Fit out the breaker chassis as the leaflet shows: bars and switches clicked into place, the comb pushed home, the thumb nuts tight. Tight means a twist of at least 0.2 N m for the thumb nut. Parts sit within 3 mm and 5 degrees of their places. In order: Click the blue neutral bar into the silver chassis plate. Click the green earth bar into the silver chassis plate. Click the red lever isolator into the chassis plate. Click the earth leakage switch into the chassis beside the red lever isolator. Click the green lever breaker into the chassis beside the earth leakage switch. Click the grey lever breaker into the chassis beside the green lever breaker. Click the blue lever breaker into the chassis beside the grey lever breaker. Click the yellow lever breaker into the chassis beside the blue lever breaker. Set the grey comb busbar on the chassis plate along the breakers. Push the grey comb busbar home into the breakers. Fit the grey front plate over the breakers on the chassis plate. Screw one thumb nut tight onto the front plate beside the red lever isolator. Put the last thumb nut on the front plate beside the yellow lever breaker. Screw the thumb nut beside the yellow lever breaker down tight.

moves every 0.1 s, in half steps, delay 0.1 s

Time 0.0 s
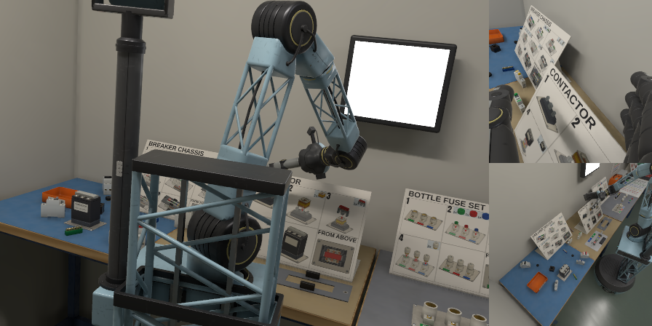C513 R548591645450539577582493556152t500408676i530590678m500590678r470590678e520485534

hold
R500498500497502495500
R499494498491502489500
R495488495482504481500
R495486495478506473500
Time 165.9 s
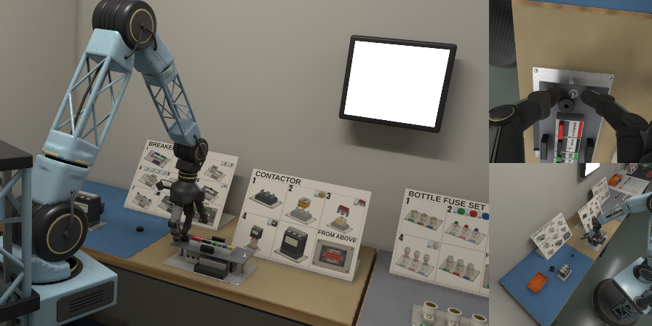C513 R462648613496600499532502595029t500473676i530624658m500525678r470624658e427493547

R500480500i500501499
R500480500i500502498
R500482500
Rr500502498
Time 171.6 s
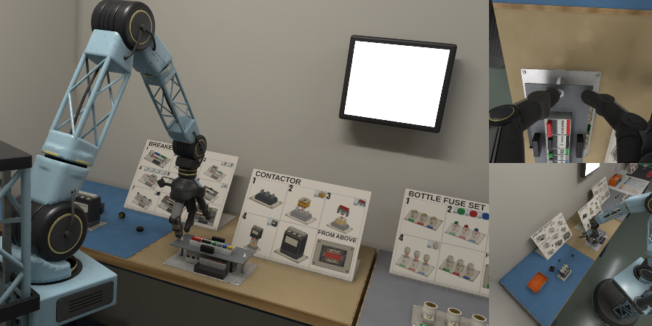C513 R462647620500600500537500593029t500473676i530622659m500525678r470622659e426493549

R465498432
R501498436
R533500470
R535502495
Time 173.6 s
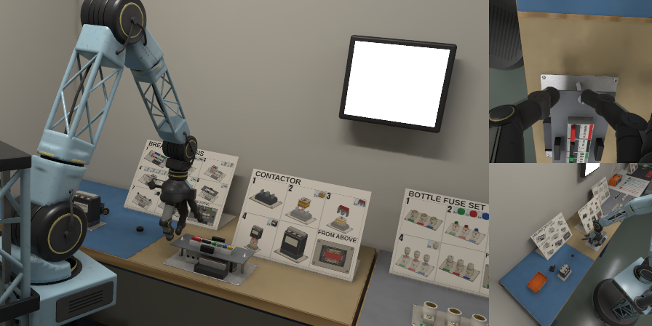C513 R457647611500600501537499593029t500473676i530622659m500525678r470622659e422490544

R553500481
R546498521
R538500566
R503502567
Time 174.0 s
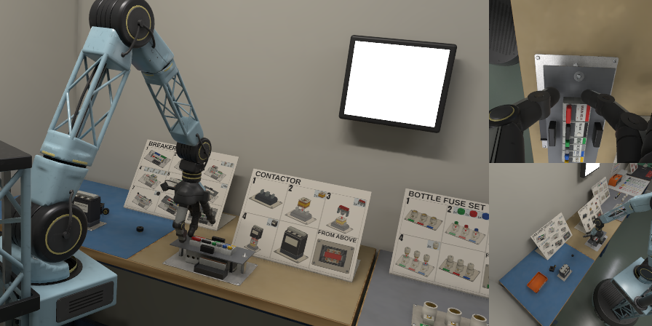C513 R469647611500600500537500593029t500473676i530622659m500525678r470622659e426491544

R463500536
R445498518
R448500517
R456500480
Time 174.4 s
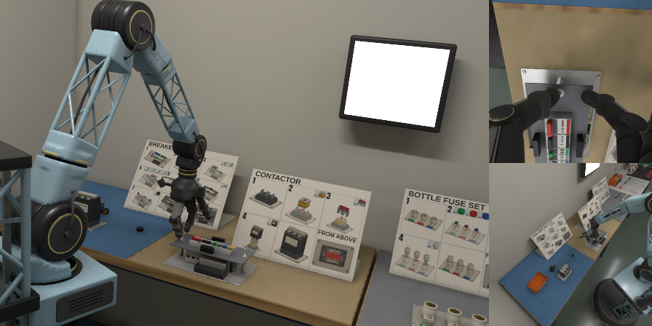C513 R463647619500600500537500593029t500473676i530622659m500525678r470622659e426493549

R464498434
R497498433
R535500464
R553502481
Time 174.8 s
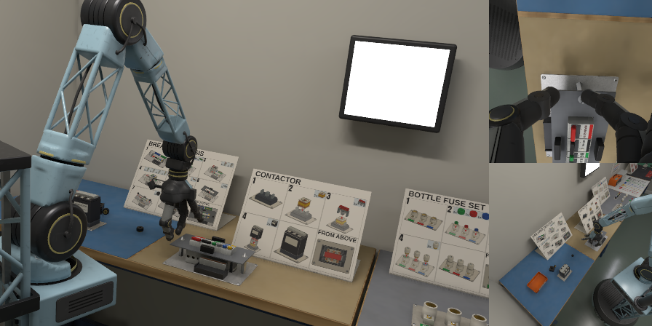C513 R458647610500600501537499593029t500473676i530622659m500525678r470622659e422490543

R553500481
R546498521
R538500566
R503502567
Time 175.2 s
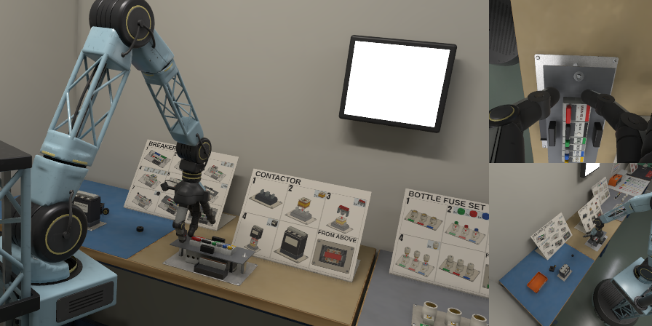C513 R469647611500600501537500593029t500473676i530622659m500525678r470622659e426491544

R464500534
R445498518
R448500517
R456502480
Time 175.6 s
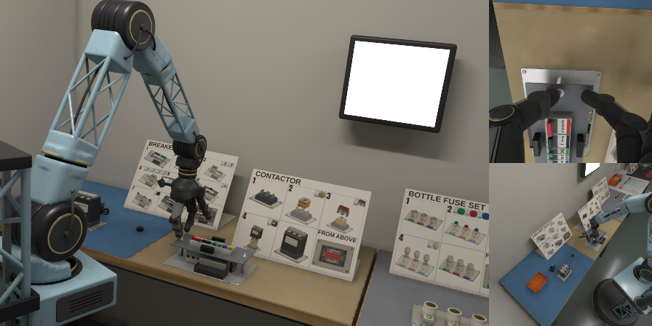C513 R464647619500600500537500593029t500473676i530622659m500525678r470622659e426493549

R464498434
R497496433
R534500466
R553504481
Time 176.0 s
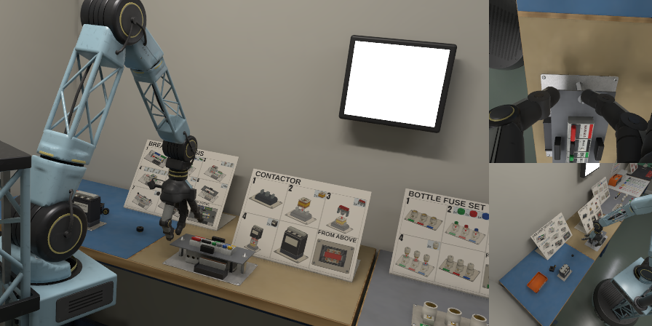C513 R457647611500600501537499593029t500473676i530622659m500525678r470622659e422490543

R553500481
R547498519
R538500566e520522549
R503502567
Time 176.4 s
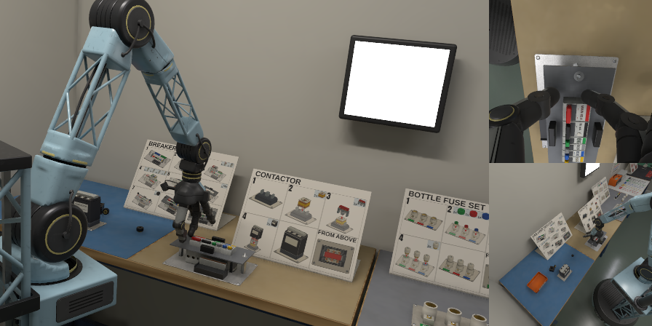C513 R469647611500600501537500593029t500473676i530622659m500525678r470622659e426491544

R463500536
R445496518
R451500520
R469502498
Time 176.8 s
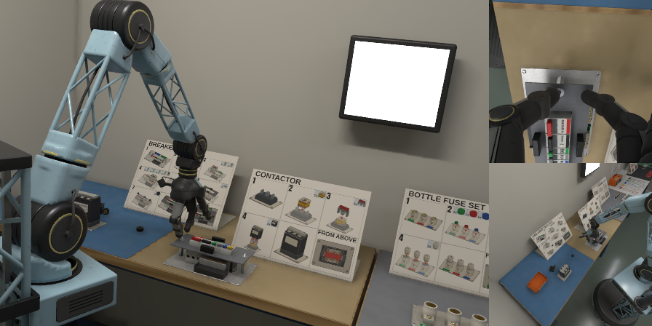C513 R464647619500600500537500593029t500473676i530622659m500525678r470622659e425493550

R487500465
R512500458
R526504474500494500500
R521506491500462500500
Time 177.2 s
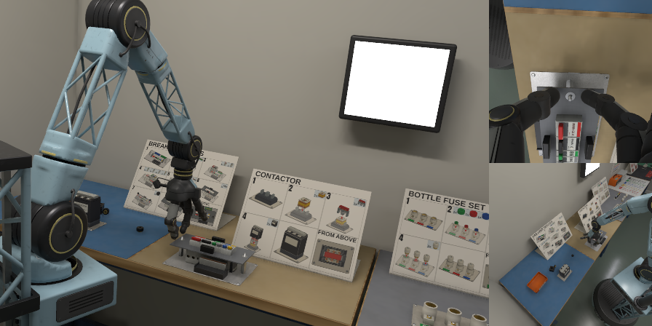C513 R461647615500600500537500593029t500473676i530622659m500525678r470622659e423492547

R509502496500428500500
R502498499498408499500
R500500500498404499500
R500500500500404500500
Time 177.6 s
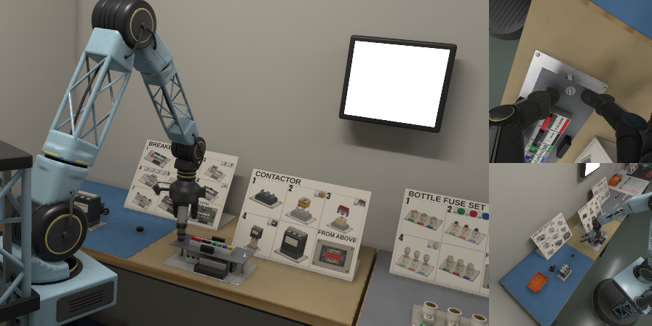C513 R463648614500600500487500599029t500473676i530622659m500525678r470622659e427492545

R501500498500404500500
R500500500500408500500
R499510502498438499500
R500516500500474500500
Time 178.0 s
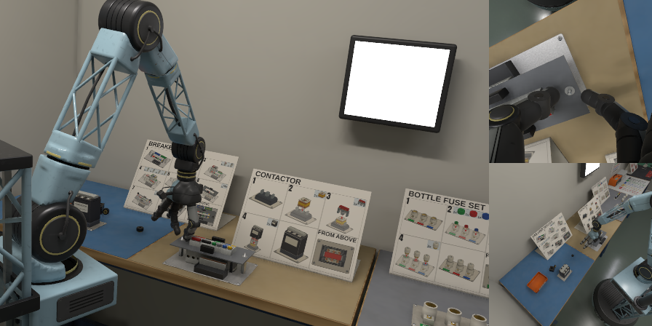C513 R463648614500600500429500570029t500473676i530622659m500525678r470622659e431492543

R500514500
hold
hold
R502502499t500502501i500502498m500496500r500502498
R502498499t500504501m500494500
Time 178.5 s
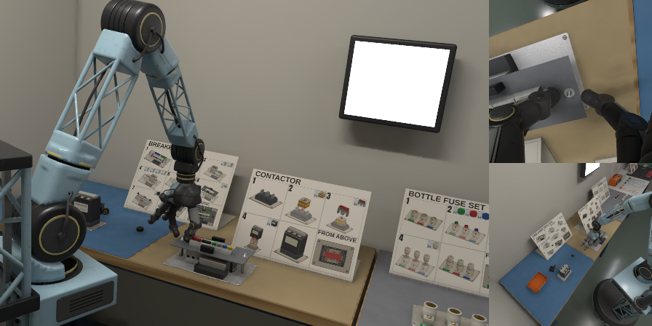C513 R463649614501600500425501566028t500474675i530622659m500525678r470622659e433493544

hold
R500498500499506502500t500505500i500503497m500494500r500503497
R500500500500534500500t500506500m500495500
R500500500500564500500t500509497i500502498m500487495r500502498
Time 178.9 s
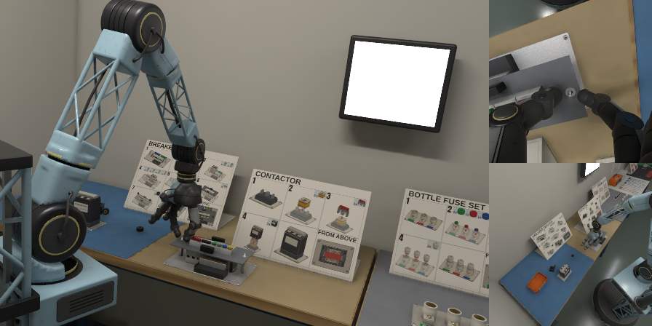C513 R463649614500600500426500567019t500478676i530621660m500519678r470621660e433493543

R498498501502580501500t500520492i500499501m500471486r500499501
R500500500502578501500i500495504m500474487r500495504
R500500500500550500500t500497502i500505496m500509504r500505496
Rt500492504m500512506
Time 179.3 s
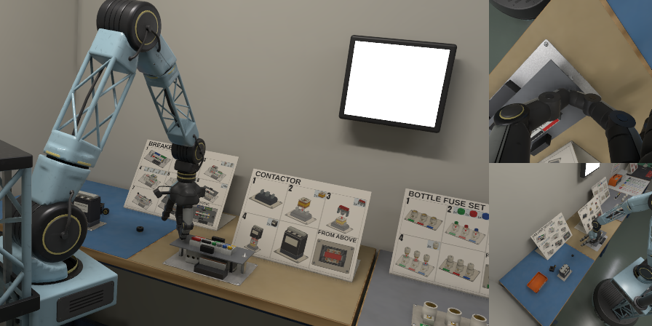C513 R463649614500600500467500595000t500489672i530619662m500505673r470619662e429493545

Rt500493503m500511505
Rt500495502
Rm500502500
Rt500495500m500505500
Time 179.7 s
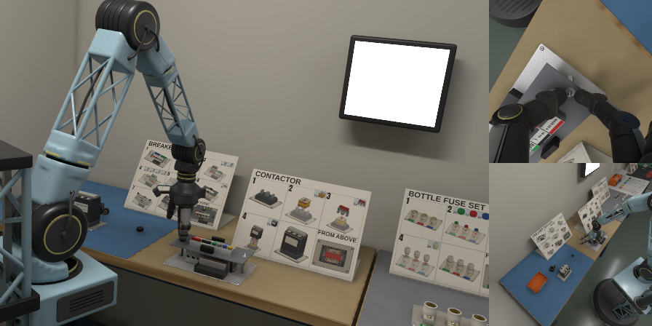C513 R463649614500600500475500597009t500483676i530624658m500515678r470624658e429493546

Rt500492500m500508500
Rt500491500m500508500
Rm500506500
hold
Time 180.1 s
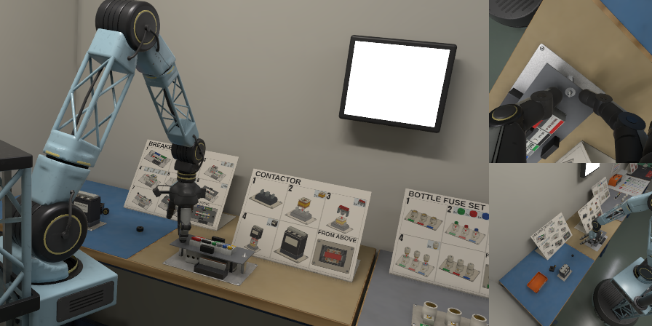C513 R463649614500600500475500597024t500475676i530624657m500523678r470624657e429493546

hold
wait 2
R500494500500502500500
R500486500
R500482500
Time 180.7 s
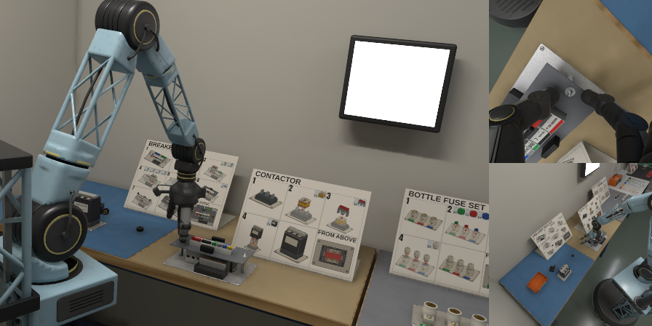C513 R463649614500600500476500597029t500473676i530624657m500525678r470624657e429493546

R500482500
R500482500
R500480500
R500486500
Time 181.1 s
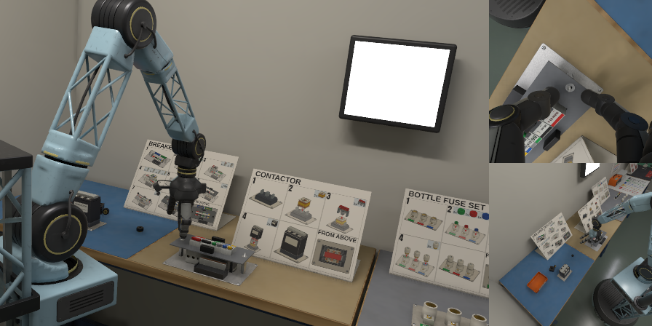C513 R463644614500600500476500597029t500473676i530624657m500525678r470624657e427491543

hold
hold
R500500500500512500500
R501498498500524500500
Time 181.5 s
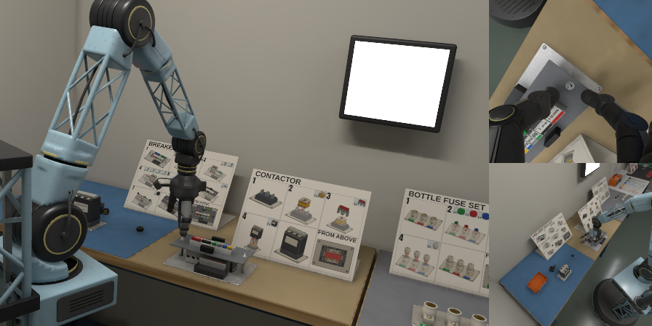C513 R463643614500600500477500597029t500473676i530624657m500525678r470624657e426491542

R500498500500530500500
R500498500500528500500
R500498500500528500500
R500498500502528501500
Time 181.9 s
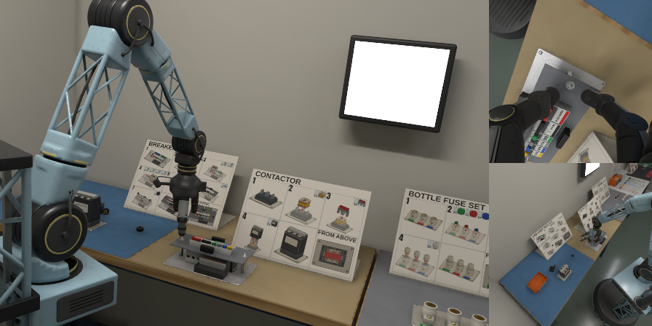C513 R463643614500600500497500600029t500473676i530624657m500525678r470624657e425491543

R500498500502528501500
R501498498500528500500
R501498498500528500500
R500498500500528500500
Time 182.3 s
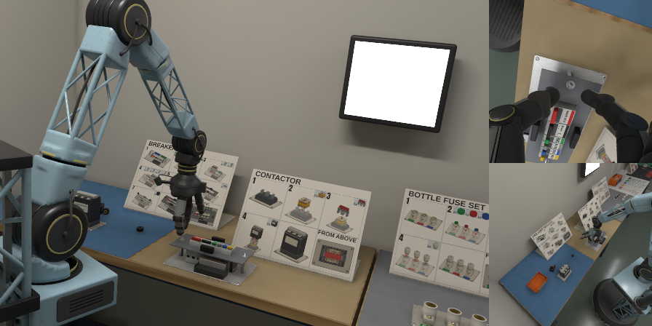C513 R463643614500600500515500599029t500473676i530624657m500525678r470624657e424490543

R500498500500530500500
R500500500500528500500
R500504500500516500500
R500510500
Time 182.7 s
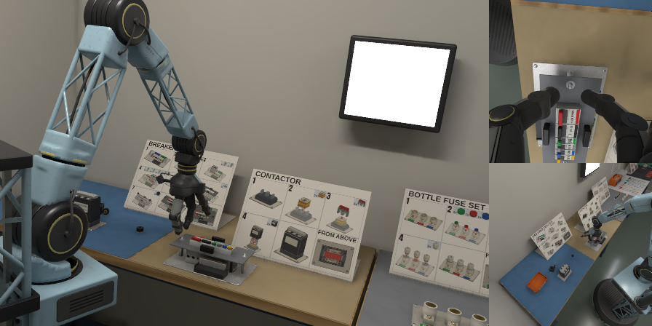C513 R463642614500600500536500593029t500473676i530624657m500525678r470624657e423490543

R502518501
R500524500
R501524498
R501520498500494500500
